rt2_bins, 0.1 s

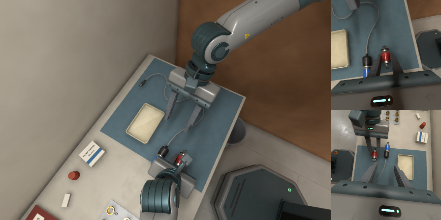R 677 -26 149, 3 45 -89, 100 -7 0, 62. L 613 59 19, -1 -46 -89, -100 3 0, 31. Camera 616 140 650, 21 -34 -92, -87 -50 -2

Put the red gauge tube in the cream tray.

0 128 128 128 128 128 128 131 129 128 136 128 128 128 219
